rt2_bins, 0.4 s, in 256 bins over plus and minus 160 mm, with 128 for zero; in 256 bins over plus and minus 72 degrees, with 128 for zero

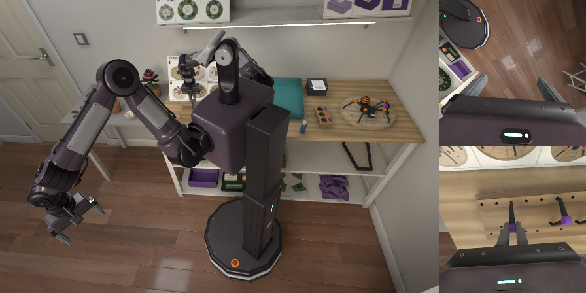R 603 -275 99, 0 0 -100, -82 -58 0, 13. L 193 588 319, 0 0 -100, 0 100 0, 110. Base. Camera -397 526 1031, 48 -48 -74, -76 -65 -7

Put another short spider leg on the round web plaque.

0 120 156 187 128 128 121 255 128 128 128 128 128 128 0 128 128 128
